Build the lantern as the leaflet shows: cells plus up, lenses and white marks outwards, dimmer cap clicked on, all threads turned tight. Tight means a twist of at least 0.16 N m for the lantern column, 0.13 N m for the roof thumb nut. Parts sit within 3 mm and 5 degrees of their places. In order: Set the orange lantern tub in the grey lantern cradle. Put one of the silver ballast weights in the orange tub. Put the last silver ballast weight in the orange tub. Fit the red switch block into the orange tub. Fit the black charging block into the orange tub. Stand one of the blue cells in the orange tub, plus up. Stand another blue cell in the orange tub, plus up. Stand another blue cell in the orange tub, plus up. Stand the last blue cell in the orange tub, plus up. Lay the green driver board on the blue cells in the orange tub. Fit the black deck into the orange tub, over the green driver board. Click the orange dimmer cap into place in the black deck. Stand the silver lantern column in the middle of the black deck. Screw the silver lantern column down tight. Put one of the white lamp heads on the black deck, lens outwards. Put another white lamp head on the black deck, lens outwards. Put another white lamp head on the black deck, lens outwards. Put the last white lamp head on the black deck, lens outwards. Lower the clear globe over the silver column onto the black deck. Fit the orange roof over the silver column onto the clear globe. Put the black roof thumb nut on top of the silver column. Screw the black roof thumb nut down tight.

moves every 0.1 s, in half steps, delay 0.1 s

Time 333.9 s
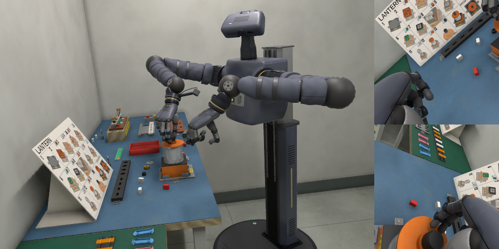C515 R477597571499600501471501404038t515520625i523573625m506573625r490541564l478539557e460531669 L506589513500600500600500499030t516484607i516422607m506456574r490459566l479461560e607548487

R497500500498426499500m500501500
R497500500500428497500r500499501l500500501
R497500500500430497500r500499501e492540501
R498500499500430500500
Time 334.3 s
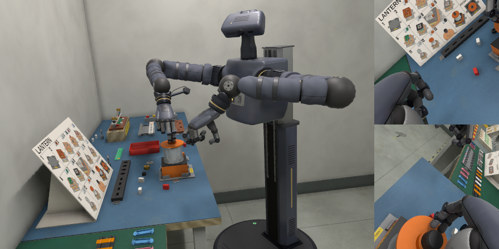C515 R477596571499600501524501403039t515520625i523573625m506574626r490540565l478539559e458537671 L506589513500600500600500499030t516484607i516422607m506456574r490459566l479461560e607548487

R500500497500428500500
R500500500501414498500
R498500499503400500500e502544432
R498502499500392500500
